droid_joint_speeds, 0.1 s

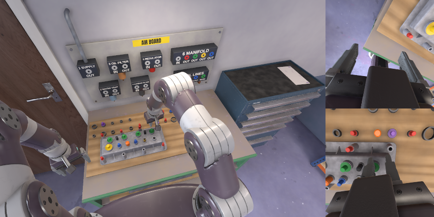R joints -13 44 23 83 -2 18 3, 532 -81 114, 21 4 -98, 21 -98 1, 27. L joints 21 11 39 108 0 21 0, 346 299 168, 0 0 -100, 35 -93 0, 94. Torso joints 778. Base. Camera 17 -16 850, 63 -15 -76, -23 -97 0

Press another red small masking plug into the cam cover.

[0.32, 0.54, -0.32, -0.72, 0.03, 0.43, -0.03, 0.72, 0.01, -0.01, 0.00, 0.01, 0.01, -0.01, -0.02, 0.01, 0.000, 0.000, 0.000, 0.00]
